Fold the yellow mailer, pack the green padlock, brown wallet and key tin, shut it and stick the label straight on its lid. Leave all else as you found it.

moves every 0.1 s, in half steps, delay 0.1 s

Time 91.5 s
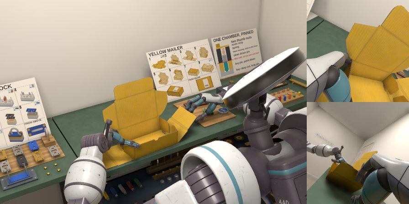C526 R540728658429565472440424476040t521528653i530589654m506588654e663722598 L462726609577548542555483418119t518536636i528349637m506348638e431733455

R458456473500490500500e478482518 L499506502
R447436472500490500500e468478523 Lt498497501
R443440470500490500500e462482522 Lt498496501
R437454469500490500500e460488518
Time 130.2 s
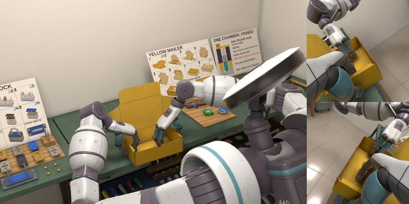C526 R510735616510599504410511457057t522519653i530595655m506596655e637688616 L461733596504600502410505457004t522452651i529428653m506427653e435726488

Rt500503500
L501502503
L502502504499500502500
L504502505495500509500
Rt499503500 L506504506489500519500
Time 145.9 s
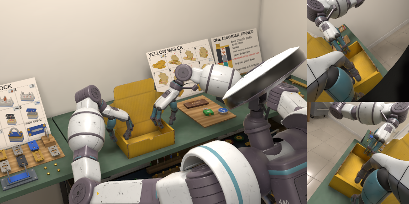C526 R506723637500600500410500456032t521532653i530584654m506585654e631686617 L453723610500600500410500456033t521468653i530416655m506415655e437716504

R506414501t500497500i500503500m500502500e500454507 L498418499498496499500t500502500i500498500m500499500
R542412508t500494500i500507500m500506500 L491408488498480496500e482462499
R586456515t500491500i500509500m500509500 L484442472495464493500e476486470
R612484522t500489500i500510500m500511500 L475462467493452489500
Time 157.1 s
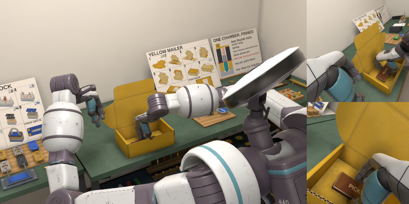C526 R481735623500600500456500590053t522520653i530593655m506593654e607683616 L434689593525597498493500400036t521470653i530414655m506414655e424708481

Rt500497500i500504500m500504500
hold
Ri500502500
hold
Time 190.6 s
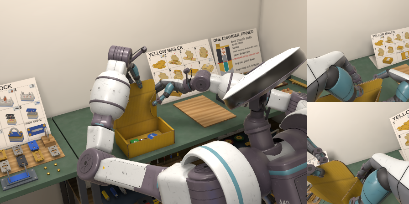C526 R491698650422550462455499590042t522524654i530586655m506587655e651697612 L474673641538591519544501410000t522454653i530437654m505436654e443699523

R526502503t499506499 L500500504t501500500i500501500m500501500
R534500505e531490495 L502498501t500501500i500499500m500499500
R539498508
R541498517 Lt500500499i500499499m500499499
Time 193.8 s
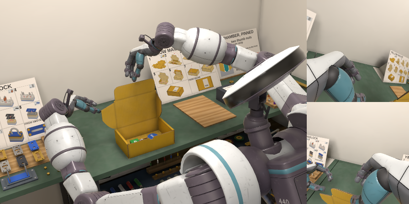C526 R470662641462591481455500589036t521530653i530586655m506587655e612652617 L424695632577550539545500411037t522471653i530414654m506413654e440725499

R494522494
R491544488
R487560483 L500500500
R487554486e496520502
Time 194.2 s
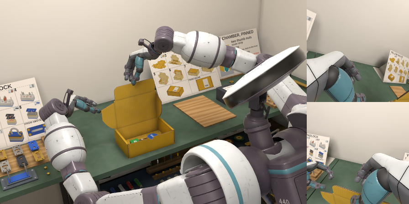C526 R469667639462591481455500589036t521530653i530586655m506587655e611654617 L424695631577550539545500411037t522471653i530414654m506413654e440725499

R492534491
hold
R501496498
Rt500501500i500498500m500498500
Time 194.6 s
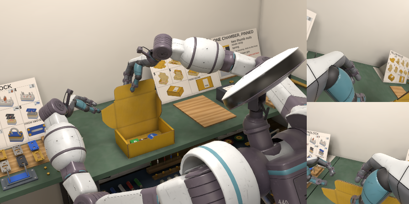C526 R468673638462591481455500589036t521530653i530586655m506587655e611657618 L423695632577550539545500411037t522471653i530414654m506413654e440726499

Rt500504500i500495500m500495500
Rm500495500
Rt500504500i500495500m500495500
Rt500503500i500495500m500495500
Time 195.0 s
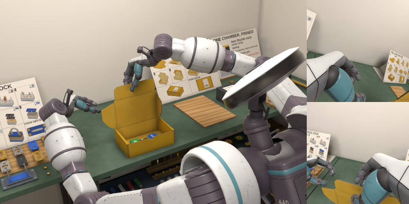C526 R468673638462591481455500589028t521533653i530582655m506582655e611657618 L423695632577550539545500411037t522471653i530414654m506413654e440726499

Rt500503500i500495500m500495500
Rt500503500i500495500m500495500
Rt500503500i500495500m500495500
Rt500503500i500495500m500495500
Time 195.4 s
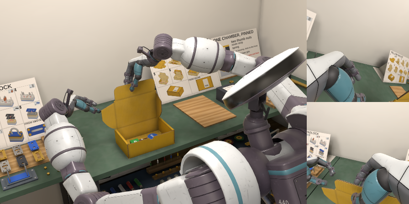C526 R468673638462591481455500589019t522536653i530576655m506576655e611657618 L424695631577550539545500411037t522471653i530414654m506413654e440726499

Rt500504500i500495500m500495500
Rt500504500i500494500m500494500
Rt500504501i500494500m500494500
Rt500504501i500494500m500494500
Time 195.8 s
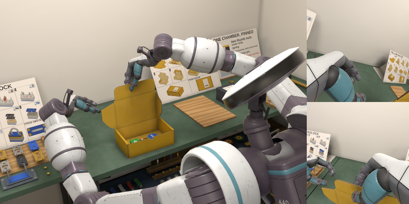C526 R468673638462591481455500589008t522541653i530569655m506570655e611657618 L424695631577550539545500411037t522471653i530414654m506413654e440726499

Rt500505500
R500502500t500507499
R500506500t500503499i500498499
R500512500t501512496i500491496m500495497
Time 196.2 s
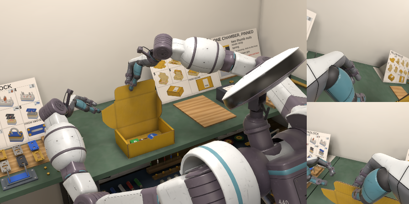C526 R468673638462591481455500589000t522545654i530565655m506566655e611657618 L424695631577550539545500411037t522471653i530414654m506413654e440726499

R500516500t502522492i499484494m501492496
R500520500t503529488i499481491m501489494
hold
hold
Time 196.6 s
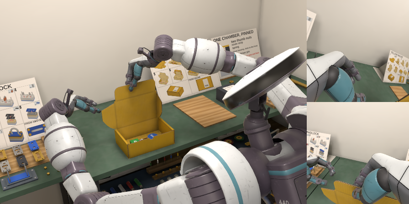C526 R468673637461590481455499589000t522546653i529563654m506564654e612658618 L424695631577550539545500411037t522471653i530414654m506413654e440726499

R498518503
hold
hold
R498520503
R498522503
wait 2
L520514505
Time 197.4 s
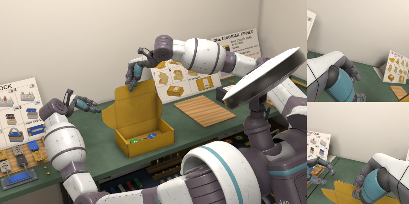C526 R468674637461590481455499589000t522546653i529563654m506564654e612658618 L424695631577550539545500411037t522471653i530414654m506413654e440726499

L538524506
L539522497
L519508483
L509502473m500500501
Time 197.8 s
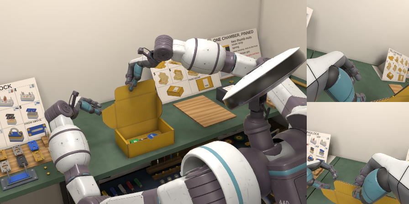C526 R468674637461590481455499589000t522546653i529563654m506564654e612658618 L430698631577550539545500411037t522471653i530414654m506413654e441730497

L512504470t499501501
L520504472
L528504475
R498522503 L535504479
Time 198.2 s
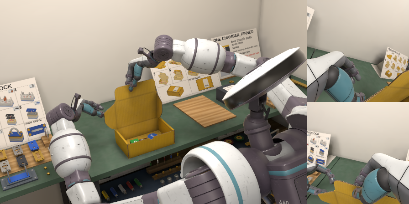C526 R468674637461590481455499589000t522546653i529563654m506564654e612658618 L433698625577550539545500411035t521469653i530414654m506413655e441733492

L541504484t500504501
L542504494t500505501
L544502504t501506501
L540502511t501507500
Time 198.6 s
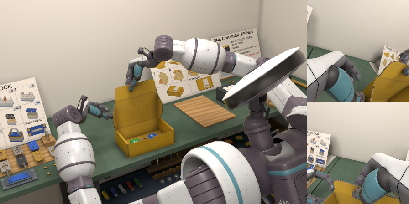C526 R468674637461590481455499589000t522547653i529563654m506564654e612658618 L440698621577551539545500411034t521467653i530414654m506413655e442737488

Rt501527489i500481492m500491496 L535502515t501505500m500501500
L527504518
L523504520t501499500i500501500m500502500
Ri503480491 L520502521i500499500m500501500
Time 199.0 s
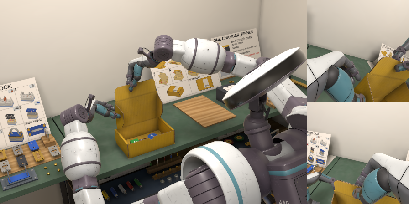C526 R468674637461590481455499589000t522547653i525564654m505564654e612658618 L447698623577550538544500410038t520472653i530414654m506414655e444739489

R498522503499502497500 L519502520t502492499i500503500m500502499
R498522503 L514502520t502484497i500509498m500505498
Rt499527489i497482492 L511504518
L507502516t502493499i500504500m500503500
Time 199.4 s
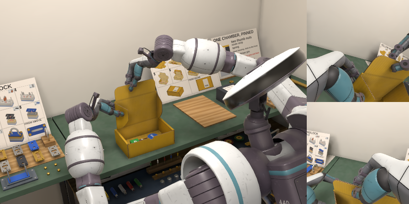C526 R469674638462590482456499590000t525546653i534563655m505564654e612658618 L451698627578550538544500410030t521467652i530417654m506417654e445739492

L504502514t501500500i500498501m500500501
Rt498529488i490485493 L501502514t501501501m500500501
L500502512t501500500i500499500m500501500
Ri492483492 Lt501498500i500501500m500502500
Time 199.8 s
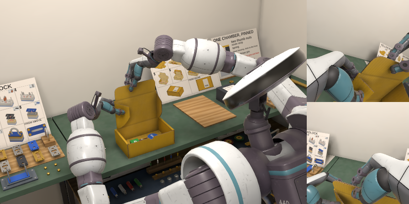C526 R468674638462591482456499590000t524546653i536562654m505564654e612658618 L452698629577550538544500410023t521463652i530420654m506419654e446738494

Rt501527489i498481491m502490495 Lt501496500i500502500
Lt501495499i500503500m500502500
Lt501494499i500503500m500502500
Lt501493498i500504499m500503499
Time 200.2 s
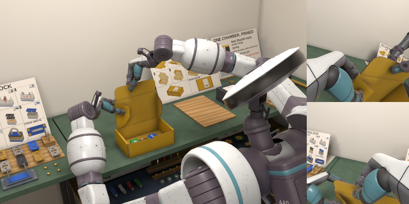C526 R468674637462590482455499589000t522547653i525564654m507565655e612658618 L452698629577550538544500410021t521462652i530422654m506421654e446738494

Lt501492498i500504499m500503499
Lt501492498i500504499
Rt500527489i503480491 Lt501492498m500502499
Lt501492498i500503499m500502500
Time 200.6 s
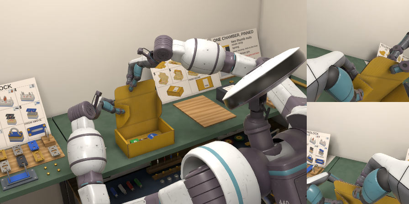C526 R468674637461590482455499589000t522547653i525564654m507565655e612658618 L453698630577550538544500410013t521459651i529426653m506424653e446738494

Lt501491498m500502500
Lt501491498i500503499m500502500
Ri498481491 Lt501491498i500503500m500503500
Lt501490497i500504499
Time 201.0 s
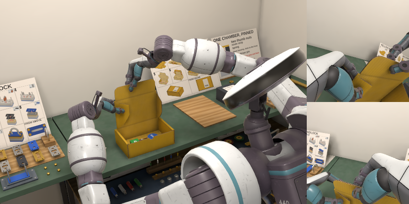C526 R468674638462591482456499590000t523547653i531563655m507565655e612658618 L453698630577550538544500410006t522454651i529429652m506426653e446738494

Lt501489497i500505499m500503499
Ri503480491 Lt501487496i500506498m500503499
Lt502487496i500507498m500504499
Lt502485495i500508498
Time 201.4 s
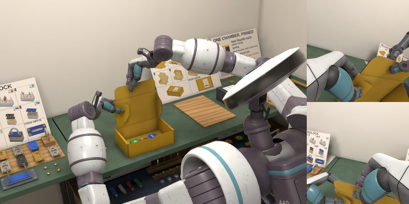C526 R468674637462590482455499590000t521547653i526564654m507565655e612658618 L453698630577550538544500410003t522453651i530430652m506429653e446738494

Lt502484495m500504499
Lt502483494i500509497m500505499
Lt502481493i499510496m500505498
Lt502480493i499511496m500506498
Lt502479492i499512495
Lt503478491m501507497
Lt503477491i500513495
Rt499526489i499481491m499489494
Lt503476490i500514494m500507497
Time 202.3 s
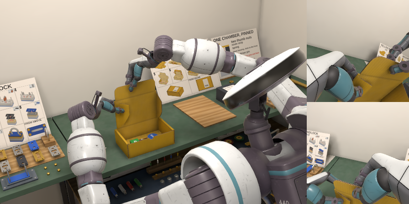C526 R468674638462591482456499590000t523547653i530563655m507565655e612658618 L453698630577550538544500410002t521453652i529431653m506430653e446738494

Lt501487496i500507498m500504499
Ri503479491 Lt499500500i499500500m500501500
Lt500501500i500499500m500499500
hold
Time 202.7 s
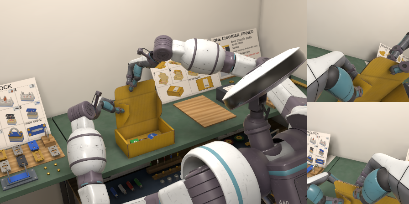C526 R468674637461590482455499589000t521547652i526563654m505564654e612658618 L452698629577550539544500410003t521454652i529431653m506430654e446738494

Ri498482492m502490495 Lt500500499i500499500m500498500
L498504503i500498500m500498500
Lt500504500i500495500m500495500
Rt499526490i500481491 Lt500510500i500489501m500490500
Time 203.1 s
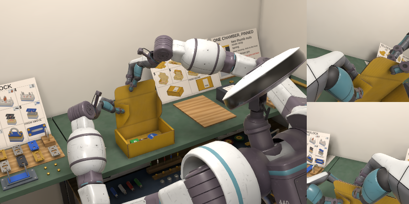C526 R468674637462590482455499590000t522546653i529563655m505564654e612658618 L452698630577550538544500410007t521457652i529430653m506428654e446738494

Lt500515500i501486501m500488500
Lt501515500i501489501m500490500
Lt501512501m500494501
hold
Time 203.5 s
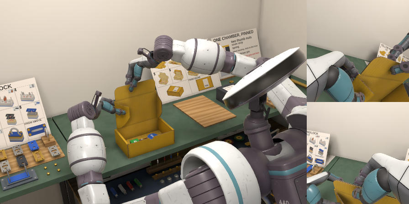C526 R468674638462590482456499590000t523546653i531563654m506564654e612658618 L452698630577550538544500410035t521471652i530416654m506416654e446738494

hold
Lt501499500
L498502499t501497500i500499500
L495502493t501496500
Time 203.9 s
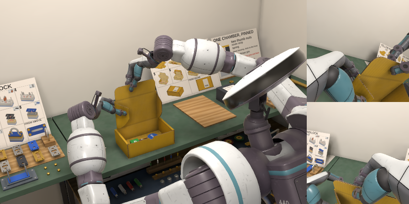C526 R468674638462591482456499590000t522546653i531563654m506564654e612658618 L452698630577550538544500410044t521478653i530414654m506413655e446738494

L488504484t501495500
L481504480t501495500
L474504476t500495500
L468502475t500495500
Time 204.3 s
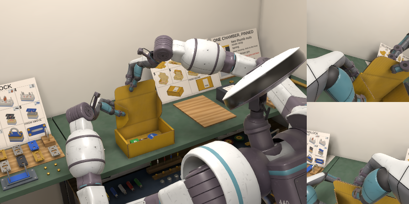C526 R468674638462591482456499590000t522546653i531563654m506564654e612658618 L451698627577550539545500410040t522474653i530413654m506413655e445739492

L460504477t500497500
L452502484t499500500
L455504481499500502500t499505500i500496500m500496500
L469502470500498504500t499508500i500493500m500492500
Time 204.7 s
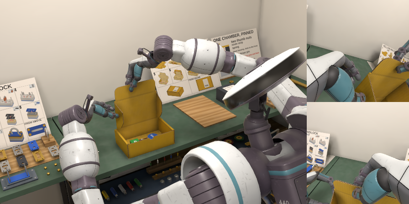C526 R468674638462591482456499590000t522546653i531563654m506564654e612658618 L444698622577550539545500410036t522470653i530413654m506413655e443738488

L485502462499496509500t500511500i500490500m500490500
L492500461500494516500t500511500i500489500m500489500
L498502464500492521500t500512500i500489500m500489500
L499504465500490521500t500510500i500491500m500491500
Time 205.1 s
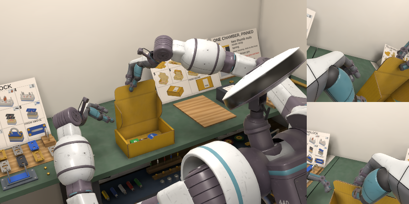C526 R468674638462591482456499590000t522546653i531563654m506564654e612658618 L439698615573555541547503412057t521481653i530403654m506403655e440738481

L503508467500490521500
L509512468500490521500
L517516475499492522500
L523520481499492522500
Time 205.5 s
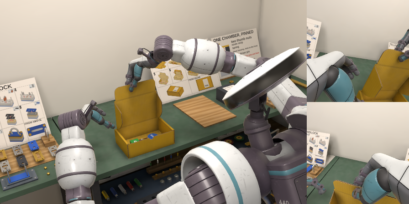C526 R468674638462591482456499590000t522546653i531563654m506564654e612658618 L440700608561565546552511415076t521490653i530394654m506394655e438739472

L527520485500492521500
L529522489500490521500
L531522495500490521500
L531524499500490521500
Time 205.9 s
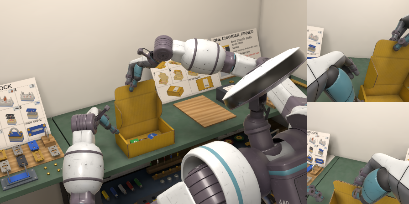C526 R468674638462591482456499590000t522546653i531563654m506564654e612658618 L444704605547573549555519419076t521490653i530394654m506394655e438741466

L531524502499492518500
L532526504499494513500
L527524506498498508500
L513516505
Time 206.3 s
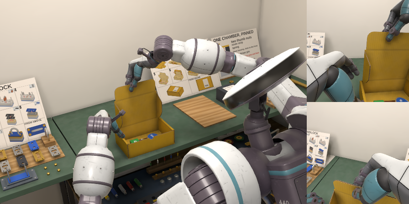C526 R468674638462591482456499590000t522546653i531563654m506564654e612658618 L450709605535578551557526422076t521490653i530394654m506394655e440744465

hold
L499502502500500500500
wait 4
L500504504
hold
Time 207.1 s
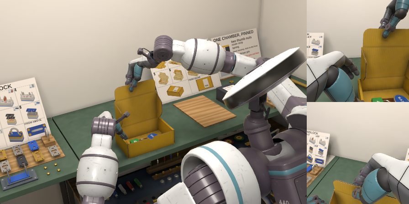C526 R468674638462591482456499590000t522546653i531563654m506564654e612658618 L452710605533579551557526422076t521490653i530394654m506394655e441745465

L500504504
hold
hold
L502514504
L505524503
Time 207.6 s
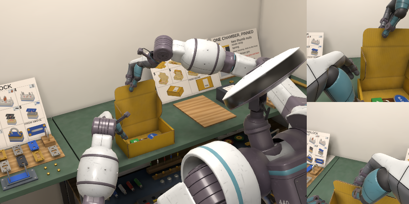C526 R468674638462591482456499590000t522546653i531563654m506564654e612658618 L452711606533579551557526422076t521490653i530394654m506394655e441745465

L505530503
L500526500
L497526501
L499530502
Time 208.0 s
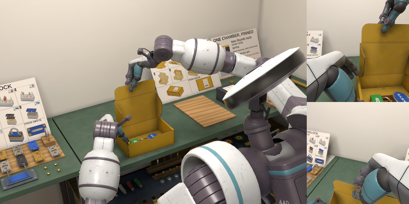C526 R468674637462591482456499590000t522546653i531563654m506564654e612658618 L453715606534579551557526422075t523490653i530394654m506394655e443747464

L499528506
Lt495503500
L501524510t493505500
Lt492505500
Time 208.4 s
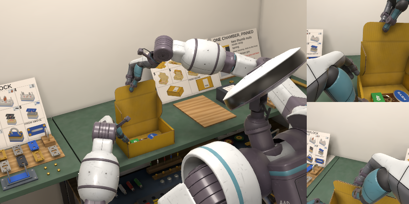C526 R468674637462591482456499590000t522546653i531562654m506564654e612658618 L453715605534579550557525422073t527487653i530394654m506394655e442747463

Lt491505500
R495510501511500501500 Lt490506500
R492496498532500504500 Lt489507499
R492492491548500509500 Lt488507499
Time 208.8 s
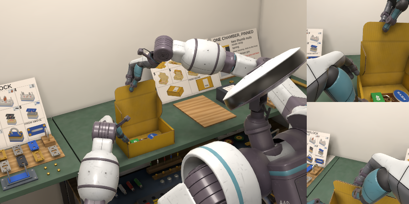C526 R468674637461591484456497590000t522546653i531563654m506564654e612658618 L453715605535579550557524421073t526487653i530394654m506394655e442746463

R494496487553502512500e522496501 Lt487507499
R499506486552502514500 Lt487507499
R504516484550504513500 Lt486507499
R506530481551506511500i498480490
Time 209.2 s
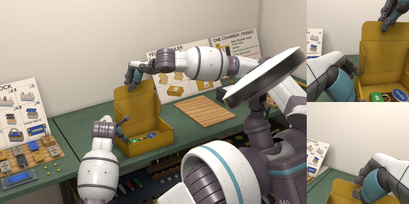C526 R467673636455588515458464584000t522546653i531564655m506563654e616658618 L453715605535579550557524421075t525489653i530394654m506394655e443746463

R505536480553508512500e503538502 Lt486508499
R504550481555508513500e497548501 Lt486509499
R502562488554508515500t503527489i502479491e497560501 Lt485509499
R504570489550508517500e494574499 Lt485511498
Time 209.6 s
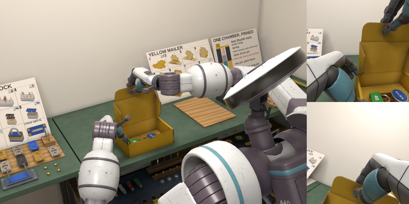C526 R469675632448572547467433566000t522549652i526566655m506565655e617665618 L453715605535579550557524422073t524487653i530394654m506394655e443746463

R507576488548506521500e498582496 Lt485512498
R507566483538502517500t501513496i503488496m501494497e499568495 Lt484512498
R508546482520502509500t500501500i500501500m500499500e498540496 Lt484512498
R508530482t500502499m500499500 Lt484512497
